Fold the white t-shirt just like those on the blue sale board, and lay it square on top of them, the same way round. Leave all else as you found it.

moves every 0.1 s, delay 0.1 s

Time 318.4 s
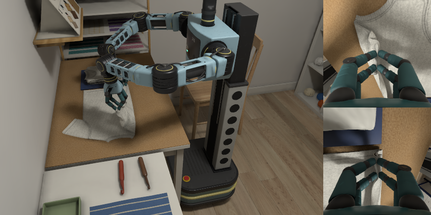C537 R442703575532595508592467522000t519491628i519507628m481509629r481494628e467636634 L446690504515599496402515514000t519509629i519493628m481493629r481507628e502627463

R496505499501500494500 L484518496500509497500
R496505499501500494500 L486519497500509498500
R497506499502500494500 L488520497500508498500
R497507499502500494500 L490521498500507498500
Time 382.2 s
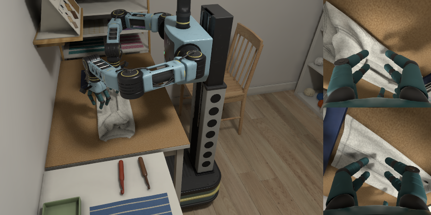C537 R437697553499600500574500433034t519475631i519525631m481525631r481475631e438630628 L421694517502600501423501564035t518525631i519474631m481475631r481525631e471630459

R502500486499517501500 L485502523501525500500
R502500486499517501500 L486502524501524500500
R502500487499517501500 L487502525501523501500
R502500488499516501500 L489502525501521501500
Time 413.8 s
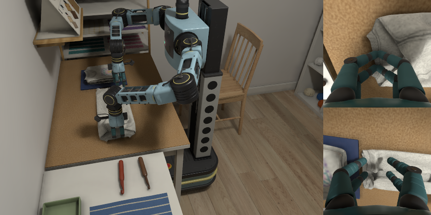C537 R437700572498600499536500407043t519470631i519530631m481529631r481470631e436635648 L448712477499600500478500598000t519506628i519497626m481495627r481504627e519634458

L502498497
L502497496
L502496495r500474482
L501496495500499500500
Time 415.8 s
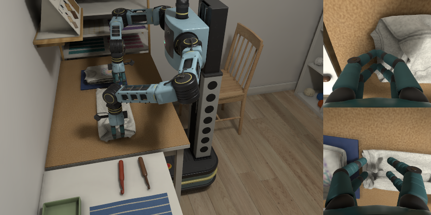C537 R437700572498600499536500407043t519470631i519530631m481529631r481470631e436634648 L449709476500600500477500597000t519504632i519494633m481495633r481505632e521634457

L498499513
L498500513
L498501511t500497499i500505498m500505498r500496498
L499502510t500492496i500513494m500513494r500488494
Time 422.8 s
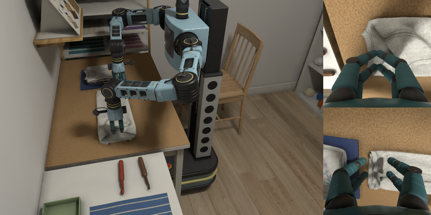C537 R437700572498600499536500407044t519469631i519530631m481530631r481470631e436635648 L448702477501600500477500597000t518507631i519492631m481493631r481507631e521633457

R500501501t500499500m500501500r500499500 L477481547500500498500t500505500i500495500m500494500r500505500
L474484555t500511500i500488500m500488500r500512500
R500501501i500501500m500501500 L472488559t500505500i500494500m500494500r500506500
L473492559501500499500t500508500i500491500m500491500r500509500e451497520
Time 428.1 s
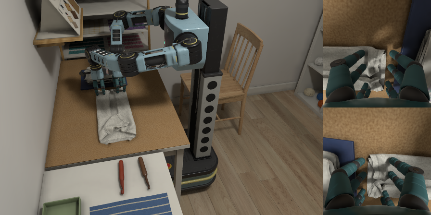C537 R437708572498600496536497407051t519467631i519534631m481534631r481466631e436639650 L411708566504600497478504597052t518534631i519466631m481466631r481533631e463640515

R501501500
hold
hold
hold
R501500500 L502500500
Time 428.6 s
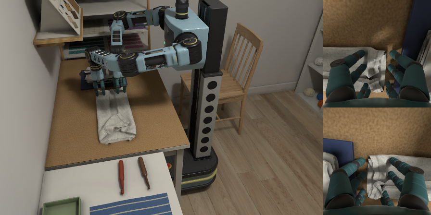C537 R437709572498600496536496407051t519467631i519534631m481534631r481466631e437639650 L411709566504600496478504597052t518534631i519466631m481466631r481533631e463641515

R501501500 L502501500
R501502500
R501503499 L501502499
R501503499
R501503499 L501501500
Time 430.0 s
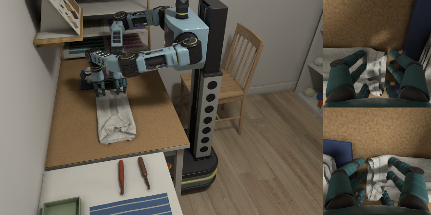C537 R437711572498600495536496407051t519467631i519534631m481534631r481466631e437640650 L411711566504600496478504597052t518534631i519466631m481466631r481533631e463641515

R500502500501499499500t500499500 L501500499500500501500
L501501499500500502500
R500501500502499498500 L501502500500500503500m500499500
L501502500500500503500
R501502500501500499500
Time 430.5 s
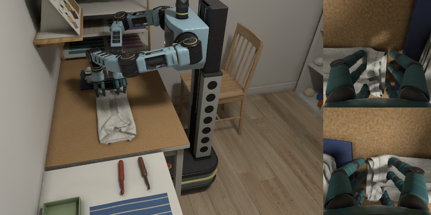C537 R437711572500600496537496407052t519466631i519534631m481534631r481466631e437640649 L411711566502600496478504597052t518534631i519466631m481466631r481533631e463641514

Rm500501500
hold
R501502500 L501502499r500501500
R501502500501500500500
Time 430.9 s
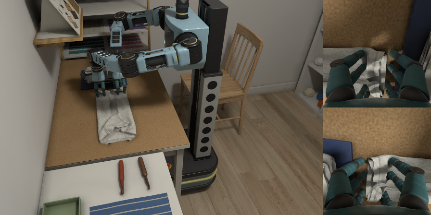C537 R437711572501600496536496407052t519466631i519534631m481534631r481466631e437640649 L411711566500600496477504597052t518534631i519466631m481466631r481533631e463641514

Rm500501501 Lm500499501
R501503499t500502500i500496500m500497500r500503500 Lt500497500i500505500m500505500r500495500
Rt500507500i500489499m500490499r500510499 L501502498t500491499i500513498m500513498r500487498
R502503498t500514498i500479496m500480496r500520496 L501503497t500484496i500524494m500524494r500475494
R502502498t500522494i500468490m500468490r500531490 L501502497t500478493i500534488m500534488r500467488
R501502498500500500500t500515496i500477493m500477493r500521494 L501502498t500502501i500496501m500498501r500506501
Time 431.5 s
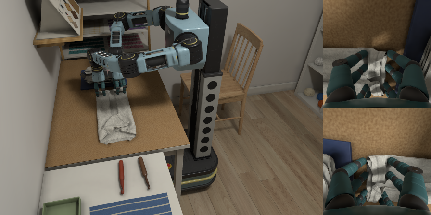C537 R437711572501600496536496407039t519472631i519528630m481527630r481475630e437641649 L411711565500600496477504597034t518526630i519476630m481474630r481523629e464641514

R502502498t500505500i500492499m500492499r500506500 L501501498i500484505m500486505r500517505
Rt500498502i500503503m500501502r500498502 L502500497t500510505m500481507r500522507
R503501497t500494503i500509504m500506503r500493503 L502501496499500500500t500504502i500486504m500483505r500509503
R502501496t500493503i500513505m500511504r500489504 L502503495t500498500i500501500m500499501r500497500
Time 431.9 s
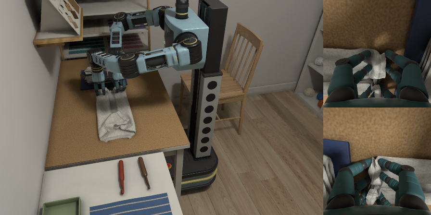C537 R437711571501600496536496407009t519484628i519509626m481511627r481489627e437641648 L411711565500600496477504597033t518526631i519477630m481480630r481525631e464641513

R502501496t500493502i500513504m500512504r500489503 L502503495t500494498i500511497m500507498r500489497
R501502497499500500500t500493502i500513504m500513504r500490503 Lt500491497i500517495m500513496r500484495
R501502498t500494501i500512502m500512503r500491502 Lt500494498i500512497m500509498r500487497
R501503499t500495501i500511502m500511502r500491502 L501502499t500498500i500505500m500505500r500495500
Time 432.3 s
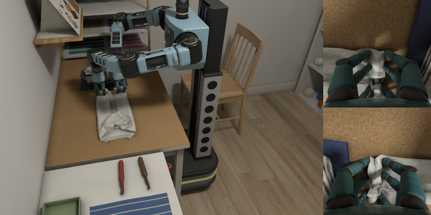C537 R438711570501600496536496407024t519478631i519519630m481518630r481480630e436641647 L412711563500600495477505597023t518521630i519482629m481482629r481519629e464641512

Ri500509502m500510502 Li500499501m500501501r500501501
Ri500507501r500492501 Lt500501501i500498502m500500501r500502502
Rm500507501 Li500497501m500499501r500502501
Lt500501501i500497501r500502501
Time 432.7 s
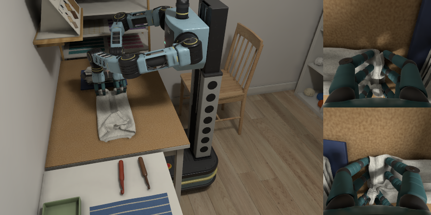C537 R438711570501600495536495407034t519476631i519526631m481526631r481476631e436641647 L412711563500600495478505597017t518519630i519486629m481485629r481515629e464641512

Ri500503501m500505501 Lm500498502r500502501
Rt500499500i500501500m500501500r500498501 Lr500502501
Rt500504499i500493498m500492498r500506499 Li500498501
Rt500508498i500487497m500487497r500511498
Rt500509498i500486497m500486497r500513497
Ri500490498r500510498
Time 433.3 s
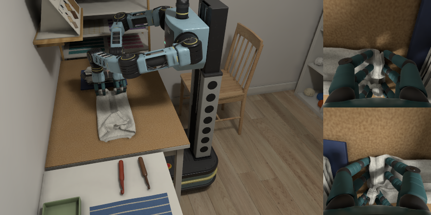C537 R438711570501600495536495407028t519479630i519523630m481523630r481478630e437641647 L412711563501600495478505597020t518520631i519484630m481485630r481517630e464641512

Rt500502500i500496499m500495499r500504499
Ri500499501m500498501r500500501 Lr500501500
Rt500499501i500501501m500500501r500498501 Lm500498501
Ri500502501m500501501r500497501
Rt500499501i500502501r500497501
Rm500501501
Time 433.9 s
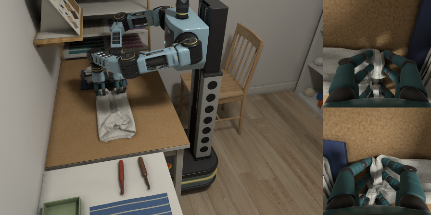C537 R438711570501600494536494407017t519484630i519517629m481517630r481485629e437641648 L412711563501600495478505597020t518520631i519484630m481485630r481518630e464641512

Lm500499501
Rt500506498i500491497m500490497r500510497 Lt500493498i500510497m500509497r500489497
Rt500515494i500478491m500477490r500522490 Lt500484494i500523490m500522490r500476490
Rt500523488i500466481m500466480r500533480 Lt500476488i500533480m500533480r500466480
Rt500519490m500470481r500528482 Lt500480490i500528482m500531481r500471481
Lr500471481
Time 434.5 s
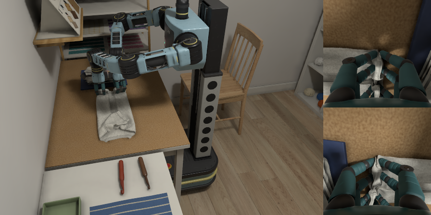C537 R438711569501600495536495407002t519490628i519509627m481510628r481492627e437641647 L412711563501600495477505597001t518511628i519494627m481491628r481509628e464641512

hold
R501500500m500470482 L501499500
R501499500 L501497501500499500500t500482491
R501495500 L501493500
R501490499t500519490r500528482 L501488500
R501484498i500473484m500471481 L501483498
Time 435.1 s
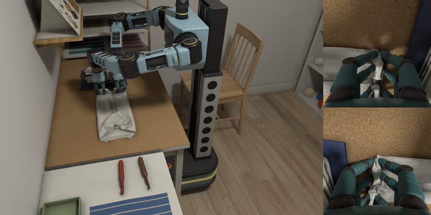C537 R438711569501600495536495407002t519490628i519508627m481510628r481492628e436641647 L412711563501600495477505597000t518511628i519494627m481492628r481510628e464641512

R502480497 L502479497501500500500
R502477495499500501500i500473483 L502477495
R502477494m500470481 L502477494
R503477492499500501500 L503477492501500499500
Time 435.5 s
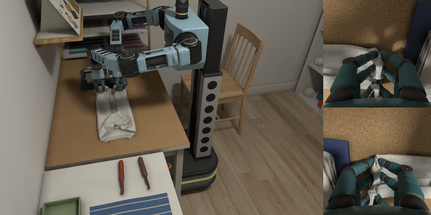C537 R438705569501600495536495407002t519490628i519508627m481509628r481492628e436639647 L412705563500600496477504597000t518511628i519494627m481492628r481510628e464638510

R504477491 L503477491501500499500
R504479490499500501500m500470480r500529481 L504478490502500499500
R504481490 L504481490
R503485491 L504485492
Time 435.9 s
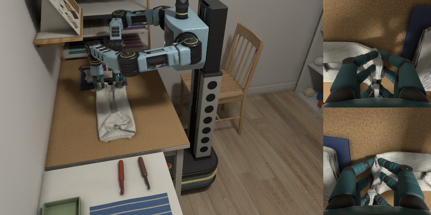C537 R439698566500600494536494407002t519490628i519508627m481509629r481492628e436636646 L412698560501600497477503597000t518511628i519494627m481492628r481510628e464635506

R502489494 L502489493
L502493496
R502497498499500500500
hold
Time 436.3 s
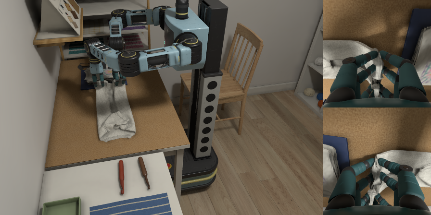C537 R439694564499600493536494407002t519490628i519508627m481509629r481492628e435634644 L413694558501600498477502597000t518511628i519494627m481492628r481510628e465633503

hold
R501499500
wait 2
R501497500 L501498499
R502494499500501501500 L501496498500501499500
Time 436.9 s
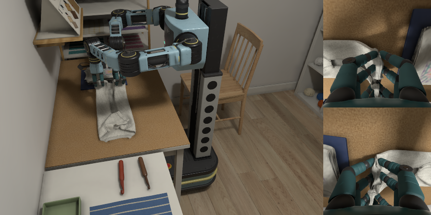C537 R440694564500600492536493407002t519490628i519508627m481509629r481492628e435634644 L413694557502600498477502597000t518511628i519494627m481492628r481510628e465633503

R502490497 L502492496501501499500
R503488494 L503490493
R504486489499500501500 L504486489
R505484485 L505483485501500500500
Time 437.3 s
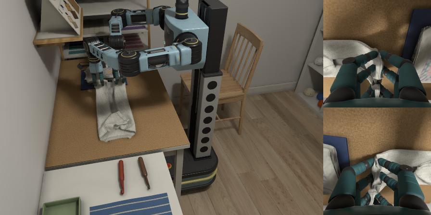C537 R440692563499600492536493407002t519490628i519508627m481509629r481492628e435633643 L413692556502600499477502597000t518511628i519494627m481492628r481510628e466633502

R506481481499500500500 L506481481
R507479477499500500500 L507480477501500500500
R508479474 L508480474501500500500
R508480472498501500500 L508480472502500500500
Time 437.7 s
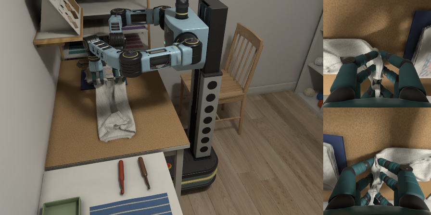C537 R441686557499600491536492407002t519490628i519508627m481509629r481492628e435631638 L415687551502600500477501597000t518511628i519494627m481492628r481510628e468630497

R509482470 L509481470
R510484469 L509483468
R510486468498500500500 L509485467
R510487467 L509487467
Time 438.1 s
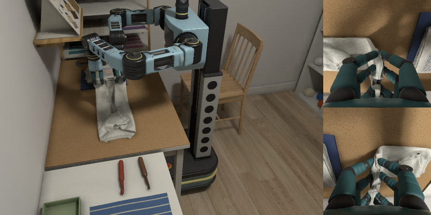C537 R444681548499600490535491407002t519490628i519508627m481509629r481492628e436629629 L417681542502600502477499597000t518511628i519494627m481492628r481510628e472628489

R510489467497500500500 L510489467499500500500
R510491467497500500500 L510491466498500500500
R510494466497500499500 L510494465
R510496466496500499500 L510496465497500499500
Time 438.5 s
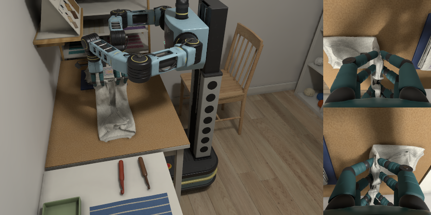C537 R447677538499599488535490407002t519490628i519508627m481509629r481492628e438627620 L420677531501600501477499597000t519511628i519494627m481492628r481510628e478627481

R510498467 L509498467497500499500
R509499469496500500500 L509499469497500499500
R508500473 L508500473
R507501478 L507501478498500499500
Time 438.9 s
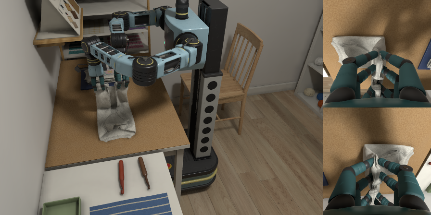C537 R449676527500599486535487407002t519490628i519508627m481509629r481492628e442627611 L423676520502600499477502597000t519511628i519494627m481492628r481510628e483627476

R505501484498501500500 L505501484
R504501489 L504501489
L502500494499500500500
R502500498 L502500498i500526483
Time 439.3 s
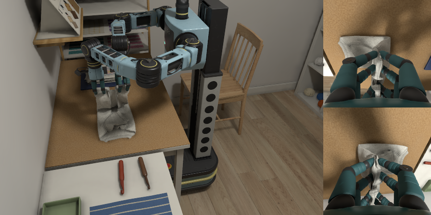C537 R451677520500599484534485407002t519490628i519508627m481509629r481492628e445627606 L425677514503600497477503597000t519511628i519494627m481492628r481510628e486627473

hold
hold
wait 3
R500499502 L500499502
hold
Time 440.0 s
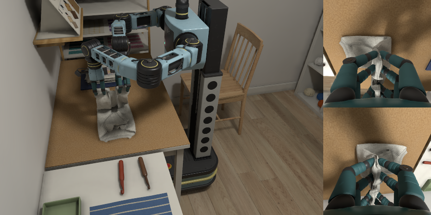C537 R451677520500599483534484407002t519490628i519508627m481509629r481492628e445627605 L425677513503600497477504597000t519511628i519495627m481492628r481510628e487627472

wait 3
R501499502 L501499502
R500500503 B500501500
R500500504 L500499504 B499502500
R499500505 L498499505 B499503501
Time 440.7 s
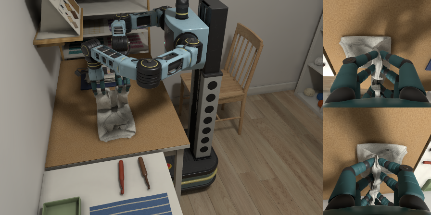C537 R451677520500599483534484407002t519490628i519508627m481509629r481492628e445627605 L425677513503600497477504597000t519511628i519495627m481492628r481510628e486627472

R498499506 L497499507 B498504501
R496499508 L496499508 B498506501
R495499510 L495500510 B497507501
R494499511 L495500511 B497508501
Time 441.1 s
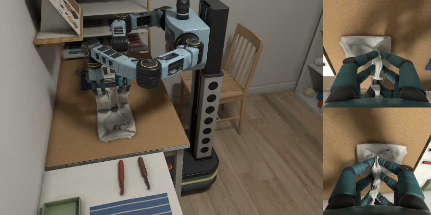C537 R452677520500599483534484407002t519490628i519508627m481509629r481492628e445627605 L425677513503600497477504597000t519511628i519495627m481492628r481510628e486627472

R493499513 L494500513 B497509501
R493499514 L493499515500501500500 B497510502
R492500515 L491499516 B496511502
R491500517500501500500 L490499517 B495512502
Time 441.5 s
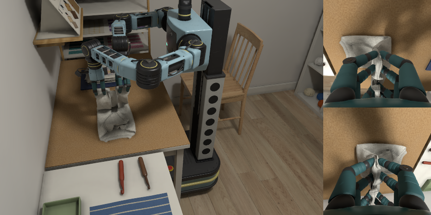C537 R452677519500599483535484408002t519490628i519508627m481509629r481492628e445627605 L425677513503600497477504597000t519511628i519495627m481492628r481510628e486627471

R490499518 L490499518 B495513502
R489499519 L490499519500501501500 B495514502
R489499520 L489499520 B495515502
R488500521 L488500522 B494515503
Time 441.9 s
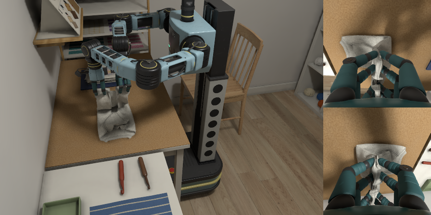C537 R452677519500599483534484408002t519490628i519508627m481509629r481492628e446628604 L425677513503600497477504597000t519511628i519495627m481492628r481510628e486627470

R488499521500501500500 L488499522 B494515503
R488499522 L488499523 B494515503
R487499523 L487499523 B494516502
R486500523 L486500523500501500500 B494516502
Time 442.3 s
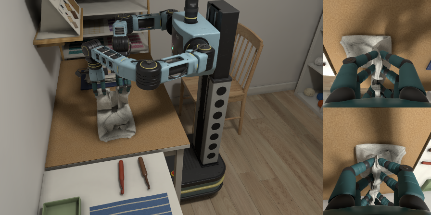C537 R452677519500599483534484408002t519490628i519508627m481509629r481492628e447628604 L426677512503600497477504597000t519511628i519495627m481492628r481510628e486627470

R486500523 L486499523 B494517503
R487500523501501500500 L487499524 B494517503
R487499523 L487499524500501501500 B494516503
R487499522 L487499524 B494516502
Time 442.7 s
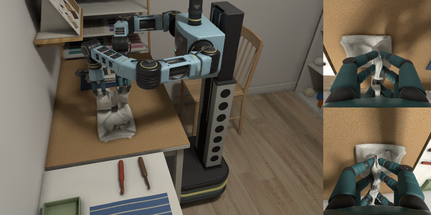C537 R452677519500599483535484408002t519490628i519508627m481509629r481492628e450628604 L426677512504600497477504597000t519511628i519495627m481492628r481510628e487627470

R487499523500501500500 L487499524 B494516502
R488500522 L487500522500501501500 B494515502
R488500521 L488500521 B495515503
R488500521 L488500521 B495514503
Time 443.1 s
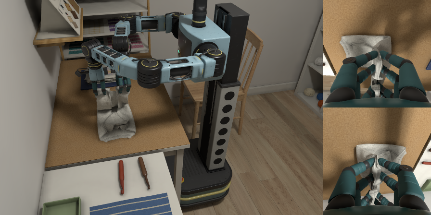C537 R452677519500599483534484407002t519490628i519508627m481509629r481492628e452629605 L426677513503600497477504597000t519511628i519495627m481492628r481510628e488626472

R488499519500501500500 L489499520 B495514502
R489499518 L490499519 B495513502
R491499518 L491499518499501501500 B496512502
R491500516 L491499516 B496511502
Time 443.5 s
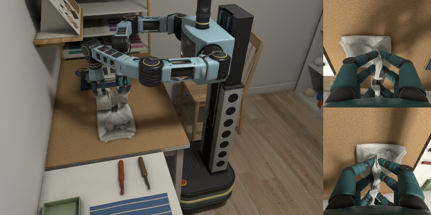C537 R452677519500599483535484408002t519490628i519508627m481509629r481492628e456629605 L425677513503600497477504597000t519511628i519495627m481492628r481510628e489626475

R491500515 L491500516 B496511502
R493500513 L493499514500501500500 B496510501
R494499512 L494499512 B497508501
R495499511 L495499511 B497507501
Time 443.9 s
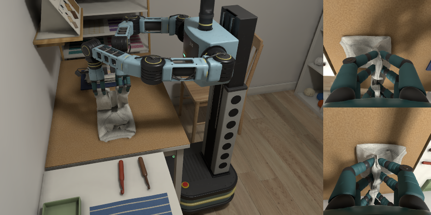C537 R452677519500599483535484408002t519490628i519508627m481509629r481492628e458629605 L425677513503600496477504597000t519511628i519495627m481492628r481510628e490626477

R495499510500501500500 L495500510 B498506501
R496500508 L497500508 B498505501
R497500505 L498499506 B499503501
R498500504 B499502501
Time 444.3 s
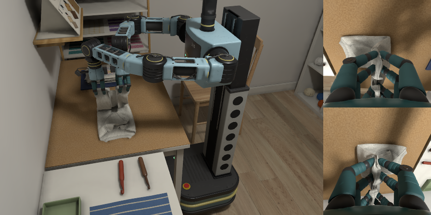C537 R452677520500599483534484408002t519490628i519508627m481509629r481492628e459629605 L425677514503600496478504597000t519511628i519495627m481492628r481510628e492626481

L500499502
hold
hold
hold
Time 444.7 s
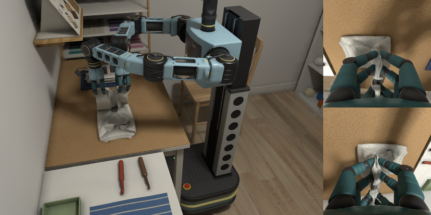C537 R451677520500599483534484407002t519490628i519508627m481509629r481492628e460629605 L425677514503600496477504597000t519511628i519495627m481492628r481510628e492626482

R502500496 L503500496
R503500492 L504500493
R505501487499500500500 L506501487
R506503483 L506503483499500500500
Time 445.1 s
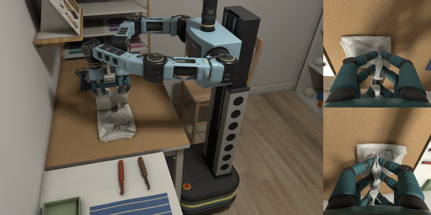C537 R452677519500599483534484407002t519490628i519508627m481509629r481492628e460629605 L425677513503600496477504597000t519511628i519495627m481492628r481510628e492626481

R507505479498500500500 L507506478
R508508475497500500500 L508508475498500499500
R508510474 L509510474498500499500
R508512474497500500500 L509511473497500499500
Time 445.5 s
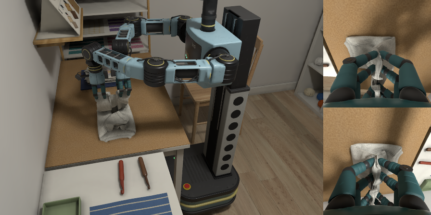C537 R453679513501598481534482408002t519490628i519508627m481509629r481492628e460630600 L427679506503600495477506597000t519511628i519495627m481492628r481510628e493627474

R508513475497500500500 L508513474
R508514476497500499500 L508514475498500500500
R507515477497500499500 L507516477498500499500
R507517479497500500500 L507517479498500499500
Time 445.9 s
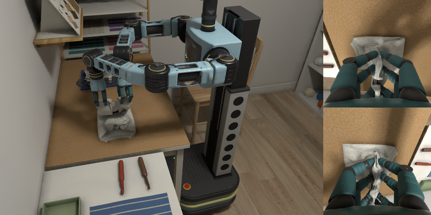C537 R456683505502598479534479408002t519491628i519508627m481509629r481492628e460633593 L429683498503600493478508597000t519511628i519495627m481492628r481510628e495628467

R506518481497500500500 L506518481497500499500
R506519483497500500500 L506519483m500530480r500470480
R505517486 L505518486
R504516489498500500500 L504516489498500500500
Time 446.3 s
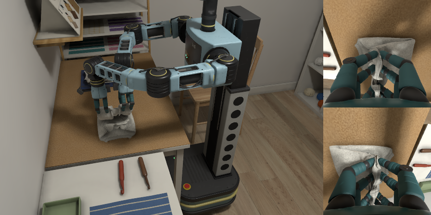C537 R457689498502597476534477409002t519491628i519508628m481509629r481492628e461636589 L431689492504599490478511597000t519511628i519494627m481492628r481510628e496631462

R503512493498500500500 L503512492
R502508496 L503508495
R502504498
hold
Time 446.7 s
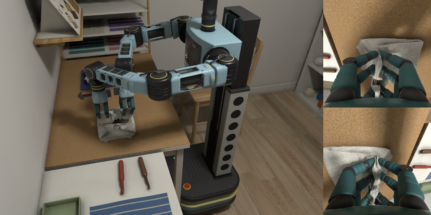C537 R458693496502597475534475409002t519491628i519508628m481509629r481492628e461638586 L431693489504599489478512597000t519511628i519494627m481492628r481510628e497632460

hold
R501500500
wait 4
L502499500
R501499500
hold
